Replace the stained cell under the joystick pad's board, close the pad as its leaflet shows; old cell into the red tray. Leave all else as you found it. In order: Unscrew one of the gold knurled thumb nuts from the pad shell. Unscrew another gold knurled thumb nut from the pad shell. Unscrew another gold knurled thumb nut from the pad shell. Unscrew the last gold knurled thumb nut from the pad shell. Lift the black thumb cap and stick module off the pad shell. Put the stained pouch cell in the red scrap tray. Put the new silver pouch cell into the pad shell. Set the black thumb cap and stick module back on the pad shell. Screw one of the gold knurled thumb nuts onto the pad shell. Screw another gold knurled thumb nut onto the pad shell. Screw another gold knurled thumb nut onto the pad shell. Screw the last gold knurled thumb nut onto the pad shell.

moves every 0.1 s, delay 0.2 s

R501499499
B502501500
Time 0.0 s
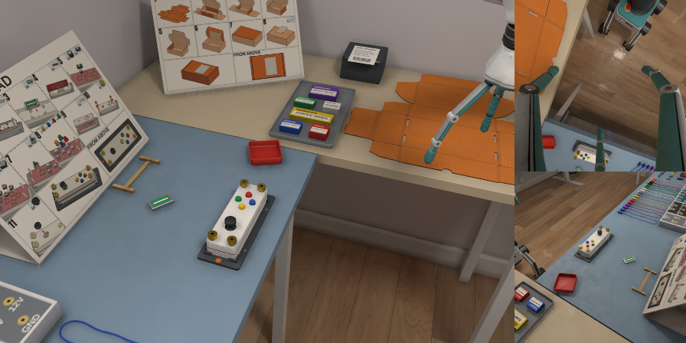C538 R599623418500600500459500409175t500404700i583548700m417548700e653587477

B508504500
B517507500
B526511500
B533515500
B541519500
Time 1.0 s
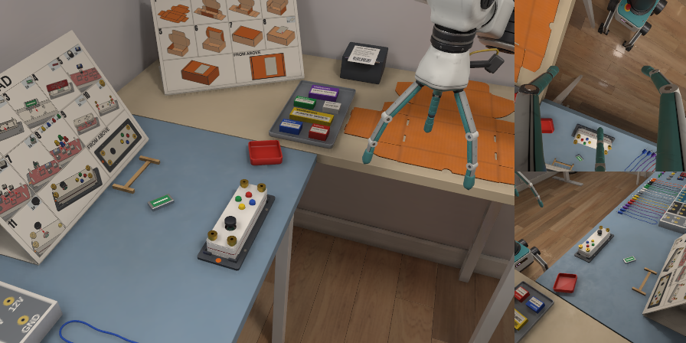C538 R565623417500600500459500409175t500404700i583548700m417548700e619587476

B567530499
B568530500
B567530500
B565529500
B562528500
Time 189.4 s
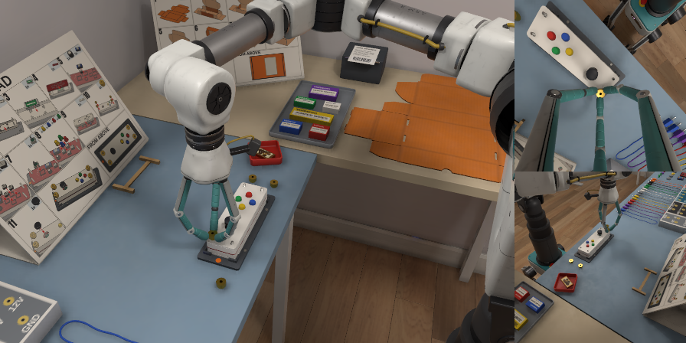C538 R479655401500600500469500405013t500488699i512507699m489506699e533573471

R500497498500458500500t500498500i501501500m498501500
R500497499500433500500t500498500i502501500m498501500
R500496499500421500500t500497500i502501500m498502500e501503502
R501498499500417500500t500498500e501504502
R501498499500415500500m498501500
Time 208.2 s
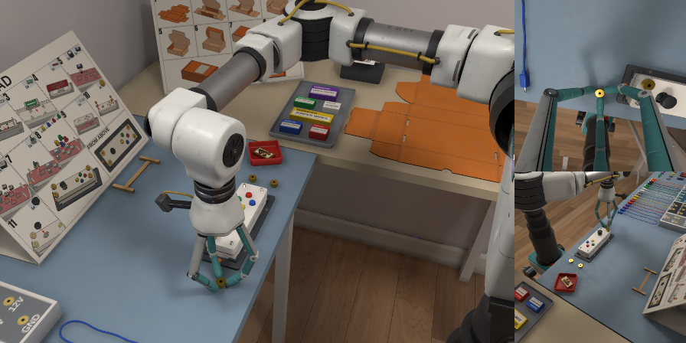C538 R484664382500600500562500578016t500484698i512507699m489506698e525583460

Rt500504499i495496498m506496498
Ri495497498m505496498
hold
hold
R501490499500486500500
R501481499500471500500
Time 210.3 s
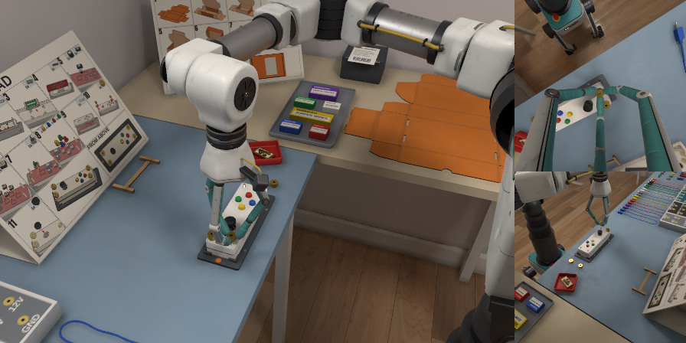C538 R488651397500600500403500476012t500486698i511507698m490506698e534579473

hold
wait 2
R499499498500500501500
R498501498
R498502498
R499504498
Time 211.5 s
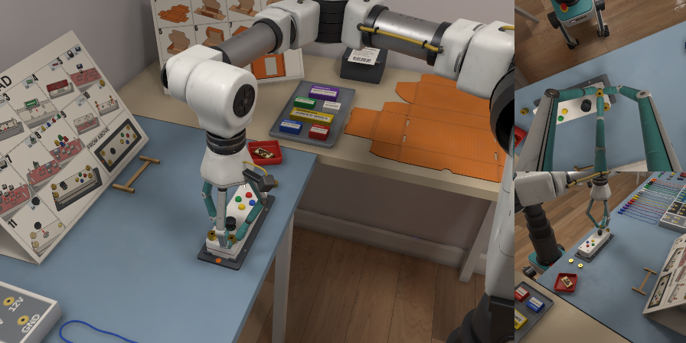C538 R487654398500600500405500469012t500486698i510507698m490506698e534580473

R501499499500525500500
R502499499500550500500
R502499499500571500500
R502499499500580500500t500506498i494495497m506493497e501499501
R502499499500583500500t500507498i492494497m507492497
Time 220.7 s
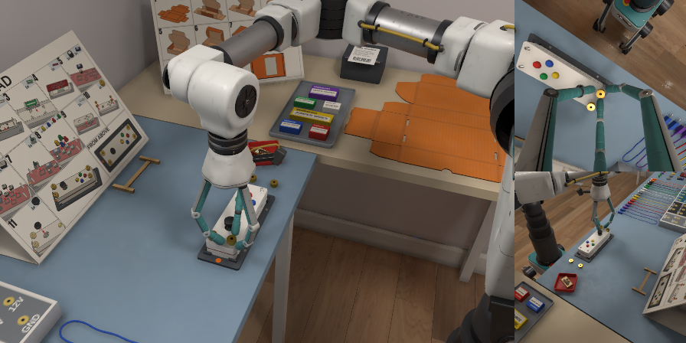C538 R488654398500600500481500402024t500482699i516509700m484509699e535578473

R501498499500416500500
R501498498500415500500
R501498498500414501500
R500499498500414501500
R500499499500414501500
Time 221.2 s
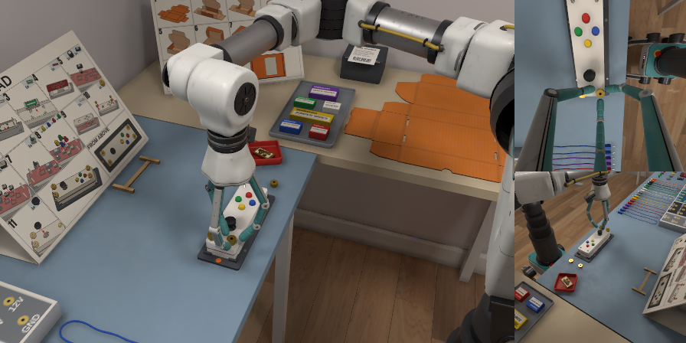C538 R488653398500600500576499435024t500482700i516509700m484510700e535578473

R500499499500415500500
R501499499500415500500
R501499499500415501500e501500501
R501499499500414501500
R500498499500414501500
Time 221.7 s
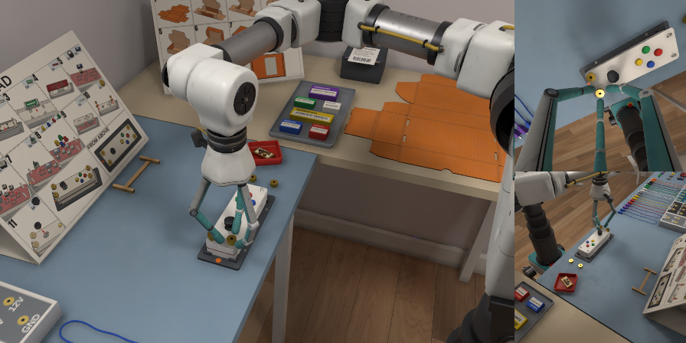C538 R488653398501600500592500540024t500482700i516509700m484510700e535580473

R500498499500414500500
R500499498500415500500
R501499499500415500500
R501499499500415500500
R501499499500415501500
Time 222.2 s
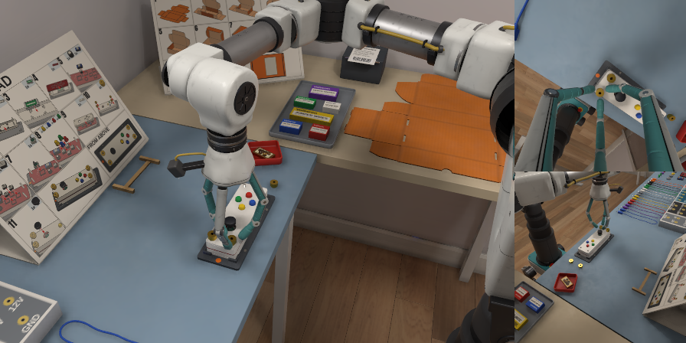C538 R488653398500600500503500600024t500482700i516509700m484510700e534580473

R500499499500415501500e501500501
R500499499500414500500
R500500499500414500500
R501500499500414500500
R501501499500426500500t500505500i496498500m505497500
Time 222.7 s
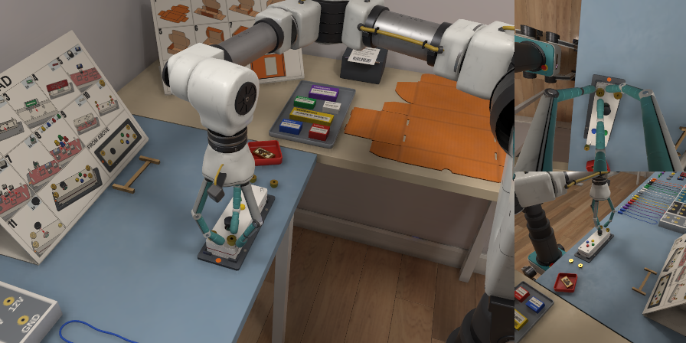C538 R488653398500600500412500547024t500482700i516509700m484510700e535580473

R501502499500449500500
R501502498500471500500t500505500i496498500m505497500
Rt500501499m502499499
R500501498500506500500t500505498i494496497m507496497
R500500499501533500500t500509497i489493496m512493495
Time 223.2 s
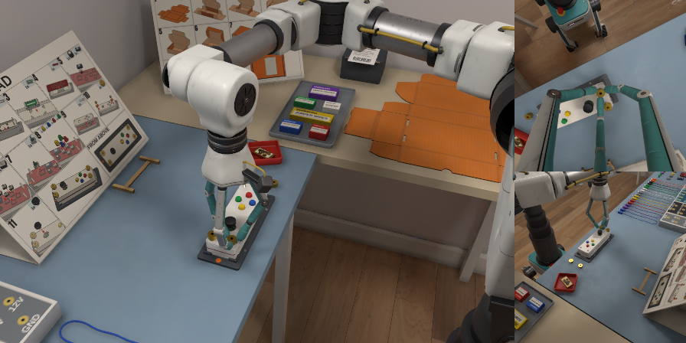C538 R488654398500600500404500472016t500486700i513508700m488507700e535581473

R500500499501557500500t500511497i487492495m514492495e500498500
R501499499501574500500m512492495
R501499499500582500500i488494495m511491495
R501499499500584500500m510490495
R500499499500585500500
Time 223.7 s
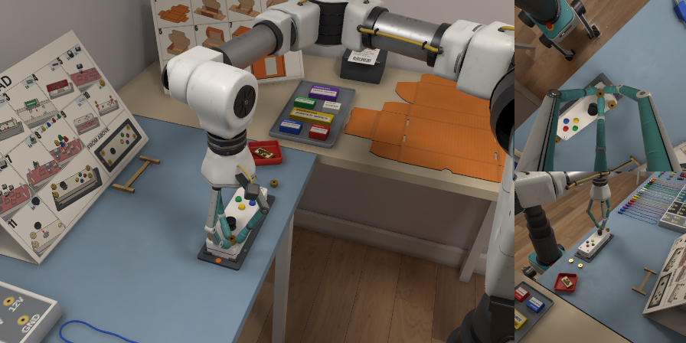C538 R488654398500600500403500525012t500488699i512506699m491507699e534581473

R500499499500585500500
R500500498500586500500e501498501
R500500499500586500500
R501500499501586500500
R500499499501586500500
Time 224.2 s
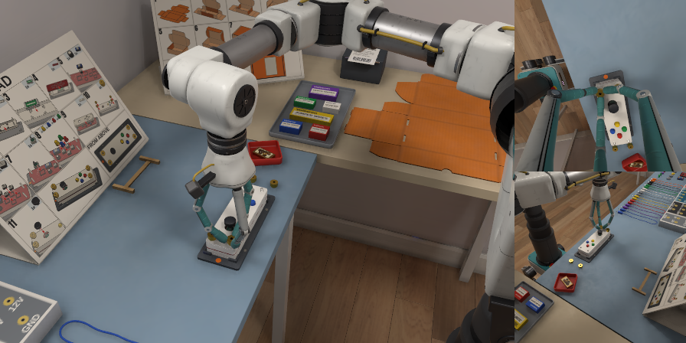C538 R488654398500600499479501598012t500487699i511506698m490507699e535580473

R500499499501586500500
R500499499500586500500
R500499499500586500500t500510496i489494496m510490495
R500500499500585500500
R500500499501585500500e501498502
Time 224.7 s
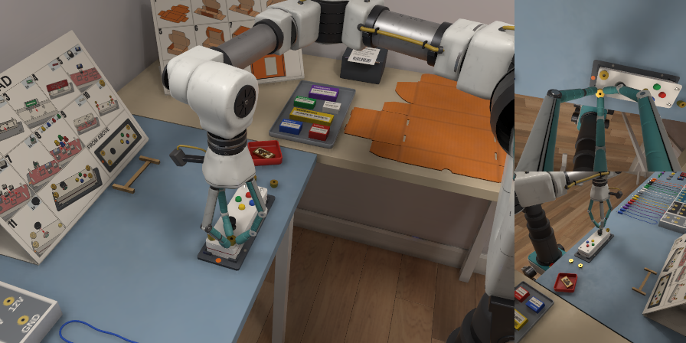C538 R488654398500600500579500561012t500487699i511507698m490507699e535580473

R501500499501585500500
R501499499501586500500
R500499499500586500500
R500499499500586500500
R500500499500586500500e501498501
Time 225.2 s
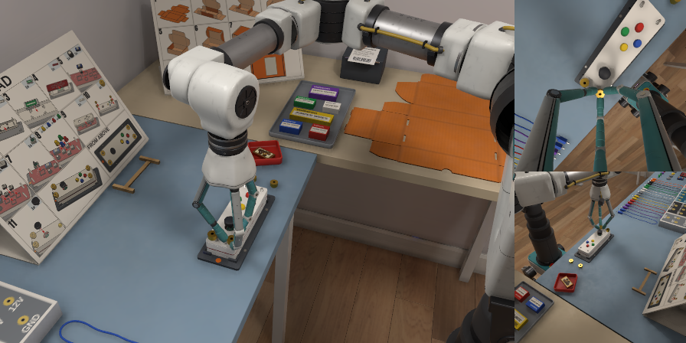C538 R488654398500600500589500455012t500488698i510507698m489506699e535580473

R501500499500586500500
R501499499500586500500i490492496m511489495
R501499499500574500500t500505498i494496498m506494497
R501499499500552499500t500501500i499500500m501500500
R501498499500517499500t500499500i500501500m499501500
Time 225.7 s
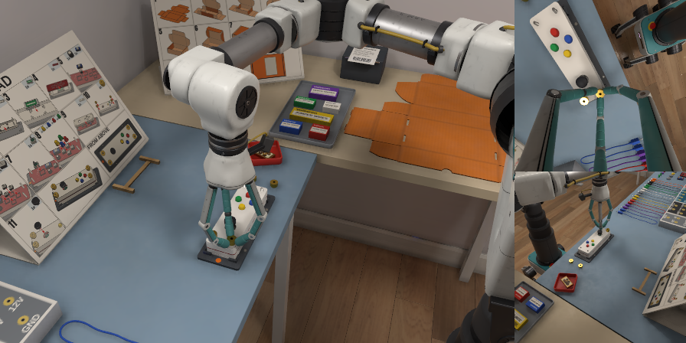C538 R488655398499600500488500401012t500487698i511507699m489506699e535579473

R501497499500477500500t500499500i501501500m498501500
R500497499500446500500t500498500i502501500m498500500
R500497499500427500500t500498500i502501500m498500500
R500497498500419500500t500498500
R500498498500416500500t500498500i502501500m497501500e501500501
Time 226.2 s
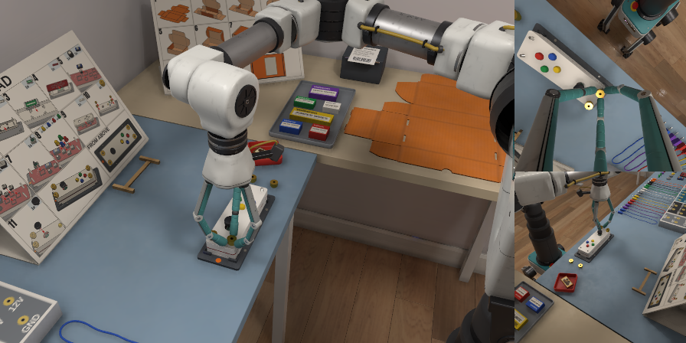C538 R488654398500600500510500400018t500485699i513509699m487508699e535579473

R501498498500415501500t500498500
R501498499500415501500i502500500m498501500
R501499499500415501500
R500499499500415500500t500499500
R500499499500414500500t500499501
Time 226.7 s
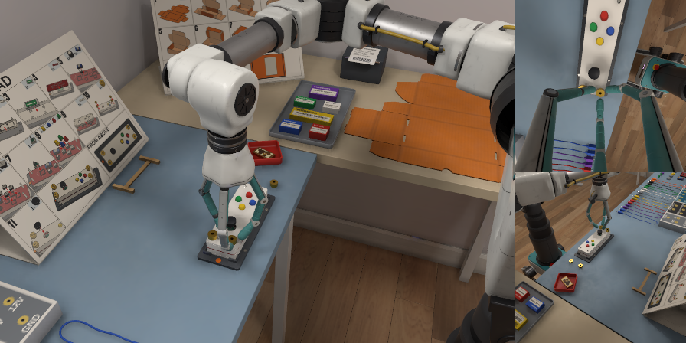C538 R488654398500600500589500454023t500482699i516509699m484509699e535579473

R500498498500414500500
R501499499500414501500
R501499499500415501500e501499501
R501499499500415501500
R501499499500415500500
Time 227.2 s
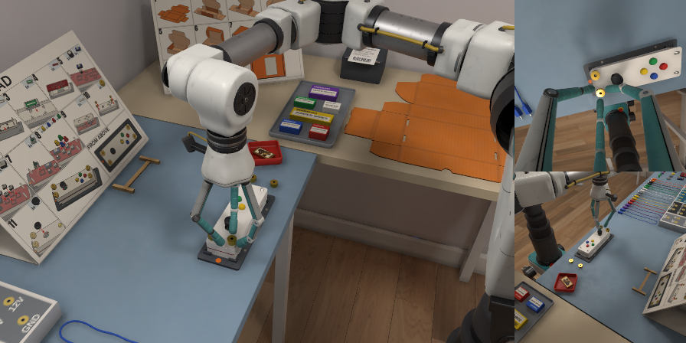C538 R488653398500600499580500560024t500481700i516509699m484509699e535580473

R500499499500414500500
R500499499500414500500
R500498499500414500500
R501498499500415501500
R501499498500415501500
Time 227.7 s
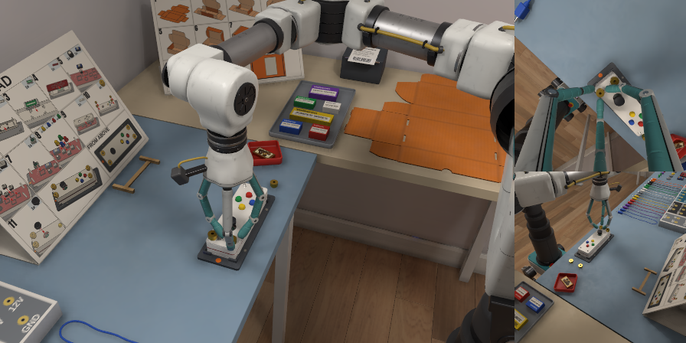C538 R488653398500600500470500595024t500481700i516509699m484509699e535580473

R501500499500415500500
R501500498500415500500e500500500
R500500498500415500500
R500501498500425500500t500505500i497498500m504498500
R500502499500447500500
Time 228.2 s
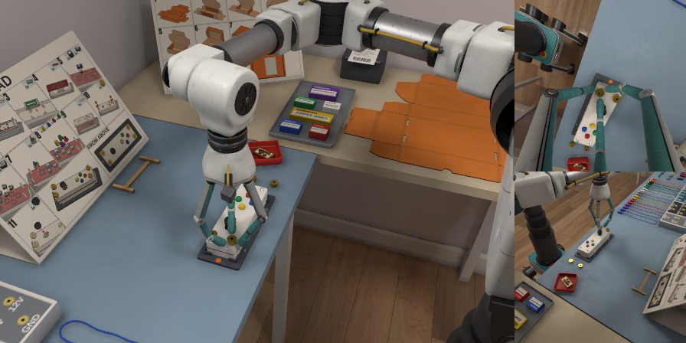C538 R488654398500600500403500526024t500481700i516509699m484509699e535581473

R501503499500470500500t500506500i497498500m504498500
Rt500501499i496498500m503498500
Rt500503499i498499500m503498499
Rt500506498i494497498m508495497
Rt500508498i493496497m509495496
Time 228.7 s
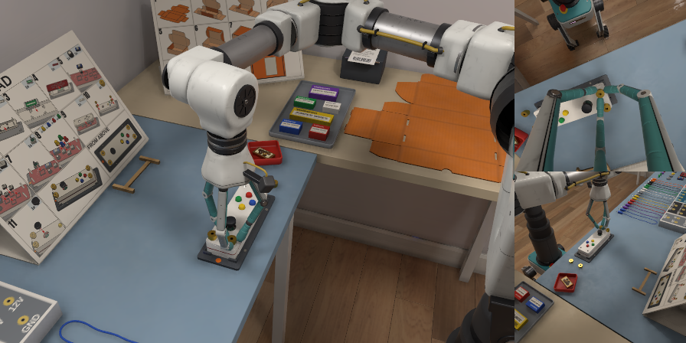C538 R488654398500600500405500469015t500486699i512507699m487507700e535581473

R500499499i492496497
Ri492495497m509495497
R500499499501503500500m509496497
R500499499501523500500
R500499499501547500500
R500499499500568500500
R500499498500579500500
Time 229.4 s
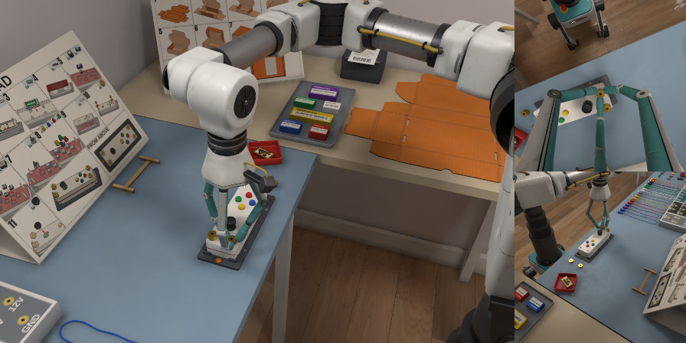C538 R488655398500600500402500478013t500488699i512506699m489507699e534581473

R500499499500583500500i490497497m508494497e501499502
R500499499500585500500t500508497i489496496m509493496
R500499499500585500500t500509497i487495495m511492496
R500499499500586500500t500510497
R500499499501586500500
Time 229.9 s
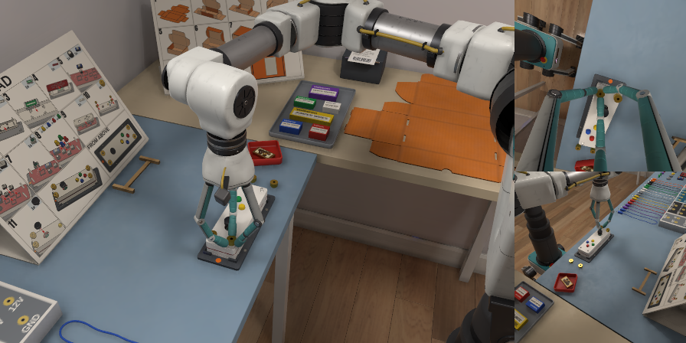C538 R488655398501600500431501572013t500488699i512506699m489506699e534581473

R501499499501586500500m512494495
R501500499501585500500
R501500499501585500500e502498502
R500499499500585500500
R500499499500586500500
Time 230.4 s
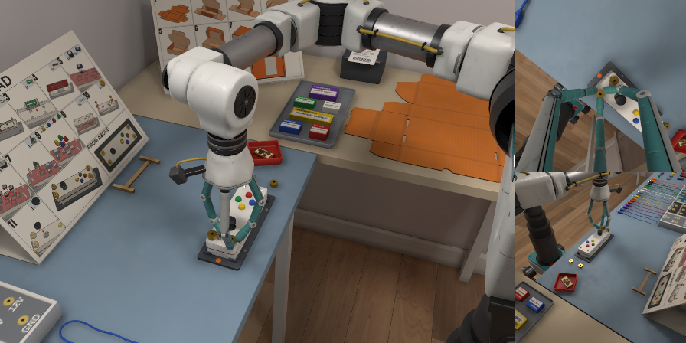C538 R488655398500600500535500594012t500488699i511506699m489506699e534581473

R500499499500586500500
R501499499500586500500
R501499499500586500500
R501499499500586500500
R501499499500586499500e500498500
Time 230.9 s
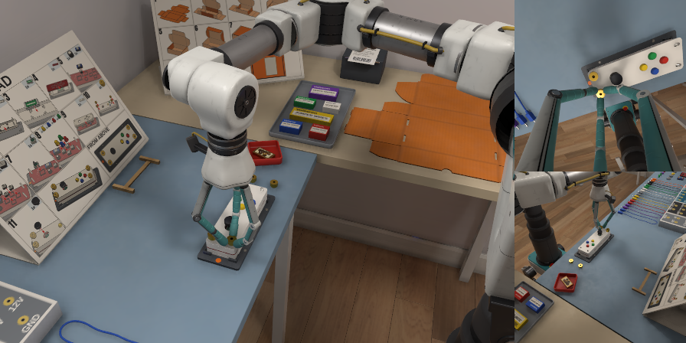C538 R488655398500600499600500509012t500488699i512506699m489507699e535581474

R501499499500585499500
R501499499500585499500
R501499498501585500500
R501499498501586500500
R501499498500583500500t500507498i489495496m509494497
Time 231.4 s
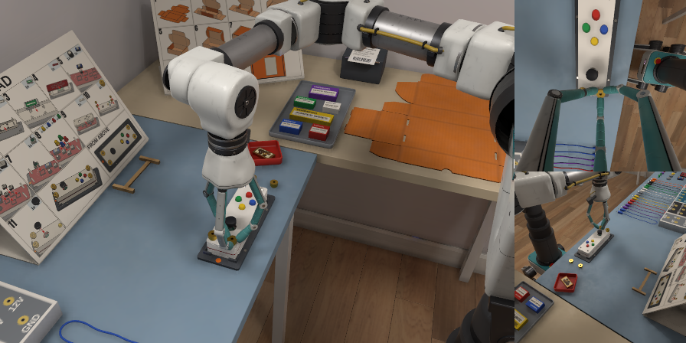C538 R488655398500600500552500415012t500488699i512506699m490507699e535580474

R500499498500564500500t500503499i496498499m504498499
R500498499500537500500t500499500i501500500m500501500
R500498499500496500500t500499500i501501500m499501500
R501497499500461500500t500498500i501501500m498501500
R501497499500435500500t500498500i501502500m498501500e501498501
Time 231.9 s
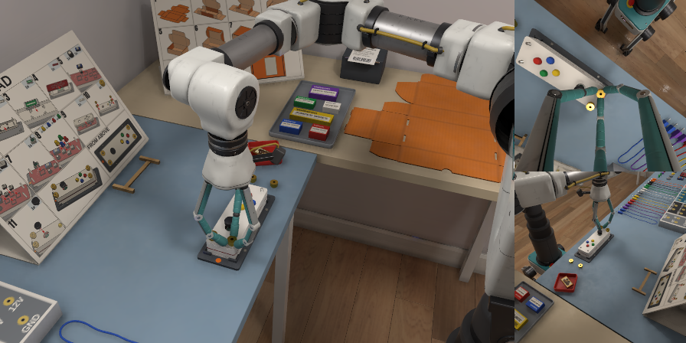C538 R488655398500600500469500405015t500487699i513506699m489508699e534580473

R501497499500422500500t500497500i502502500m497501500
R500497499500417500500
R500498499500415500500t500497500
R500498499500415500500i501500500m499501500
R501499499500415500500m499501500
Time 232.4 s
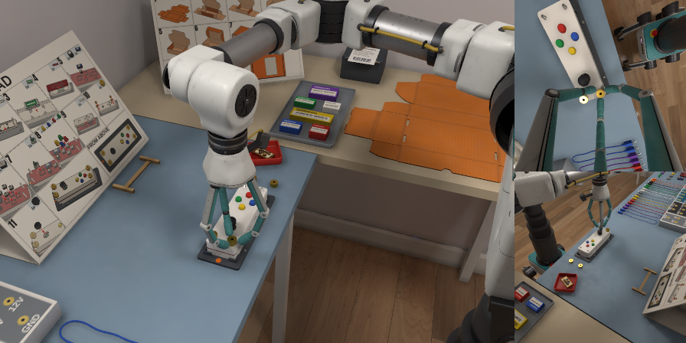C538 R488654398500600500551500414022t500483699i515509699m485509699e535580473

R501499498500415501500
R501499498500414501500m499500500
R501499499500414501500e501499501
R500499499500414500500
R500499499500415500500
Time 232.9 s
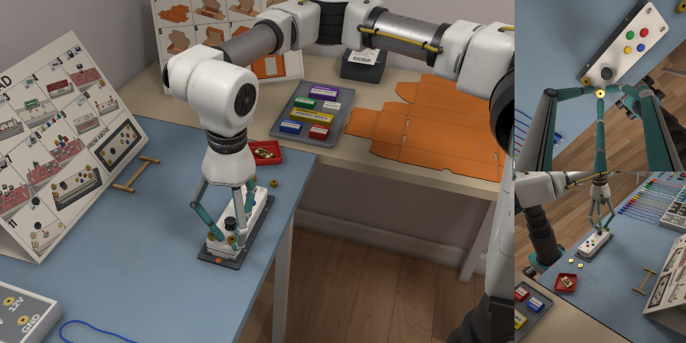C538 R488654398500600500598500519024t500481699i516509699m484509699e535581473

R500499499500415500500
R501499499500415500500
R501498499500415501500
R501498499500414501500
R500499499500414500500
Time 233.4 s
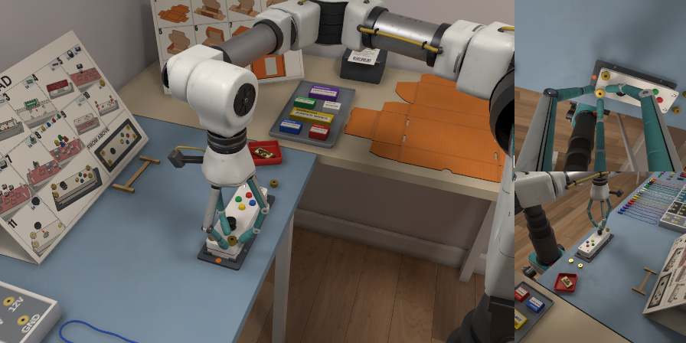C538 R488654398500600500526500597024t500481699i516509699m484509699e534581473

R500499499500414500500e501499501
R500499498500415500500
R501499498500415500500
R501499498500415500500
R501500499500415500500
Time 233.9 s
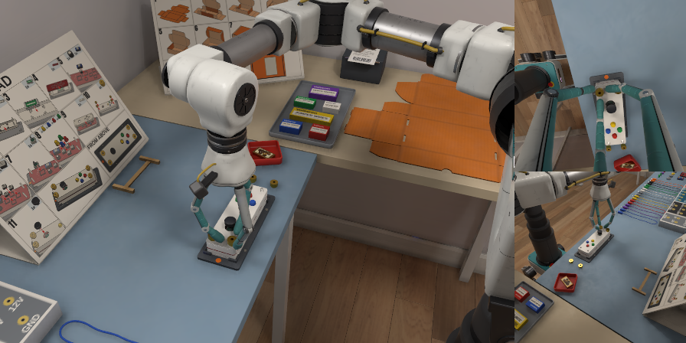C538 R488654398500600500432500573024t500481699i516509699m484509699e534581473

R500501499500417500500t500502500i499499500m502499500
R500502499500436500500t500505500i496498500m504498500
R500502499500460500500
R501501499500481500500t500505500i496498500m504498500
R501501499500495500500t500501500i499499500m501499500
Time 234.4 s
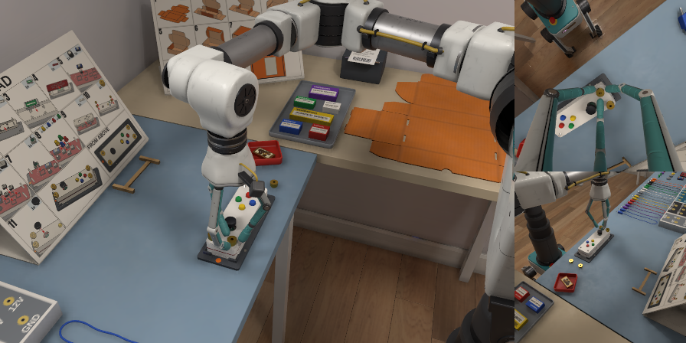C538 R488654398500600500403500476017t500485699i513508699m487508699e534582473

R501500499500519500500t500505498i494496498m506496498
R500500499500545500500
R500500499500567500500t500505498i492496497m507496497e501498501
R500499499501579500500t500505498i490496496m507495497
R500499499501584500500t500506498m507494497
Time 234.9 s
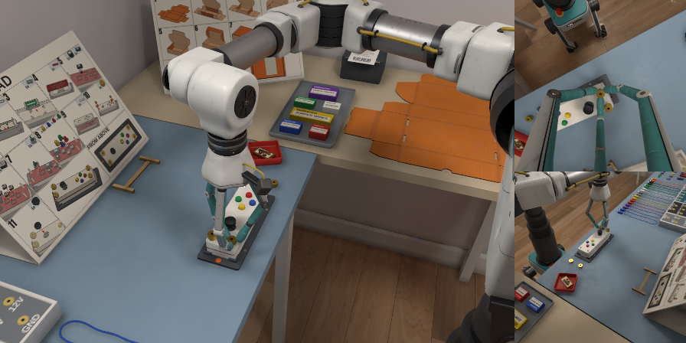C538 R488655398500600500400500494014t500487699i513506699m489507699e535582473

R501499498500585500500t500507498i488496496m508494497
R501499499500586500500t500508497i487496496m510493496
R501499499500586500500t500509497m511493495
R501499499500586500500
R500499499500585500500i487495495
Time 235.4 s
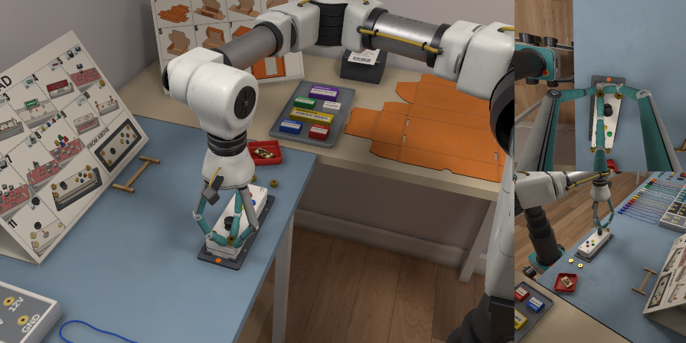C538 R488655398500600500449500586013t500488698i512506699m489507699e535582473

R501499499500585500500e501499501
R501499499500585500500
R501499499500586500500
R501499499500586500500
R501499499500586500500
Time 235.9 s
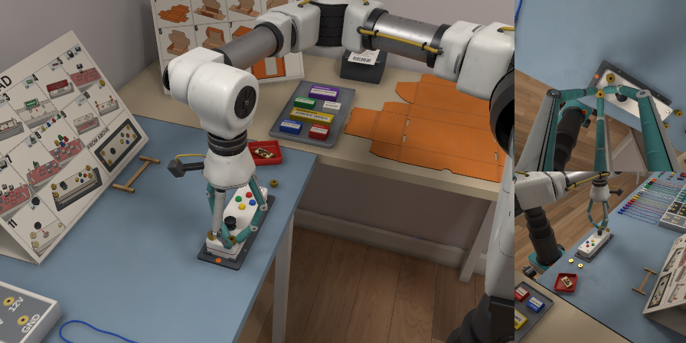C538 R488655398500600499555500584012t500488698i512506698m489507699e535582474

R500499498500586499500
R500499498500586499500e500499500
R500499498500586499500
R501499499501585500500i487496495m511492495
R501499499501585500500
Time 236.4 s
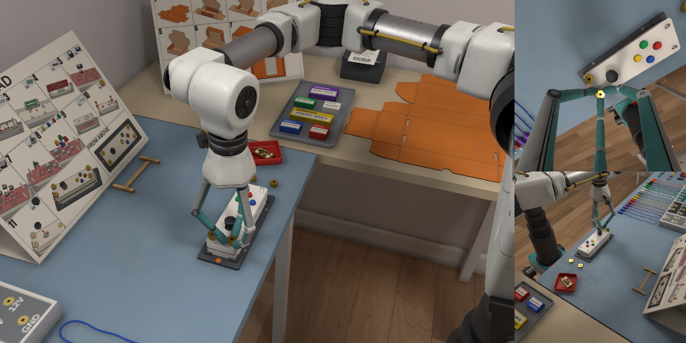C538 R488655398500600499599500487012t500488698i511506698m489507699e535582474

R501499499501585500500
R500499498500586500500
R500499498500586500500
R500499499500583500500e501499501
R500499499500563500500
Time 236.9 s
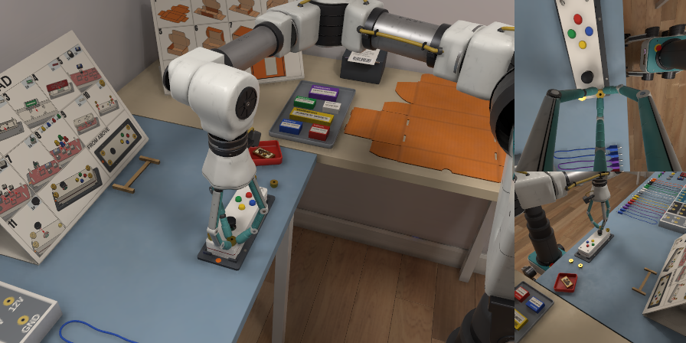C538 R488655398500600500532500405012t500488698i511506698m489506698e534582473

R500499499500539500500
Rt500506498i489498496m510494496
Rt500504499i491499498m508495497
hold
hold
